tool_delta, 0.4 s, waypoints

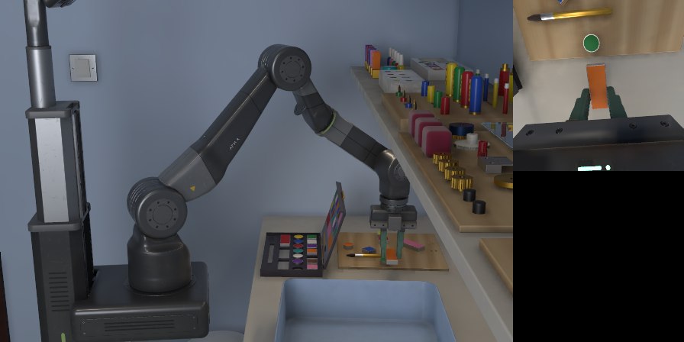R 328 663 1704, -1 100 3, 100 1 -7, 27. Base. Camera 731, 0 25 97, 100 2 0

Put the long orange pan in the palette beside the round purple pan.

R432370492501501499473 B500500500
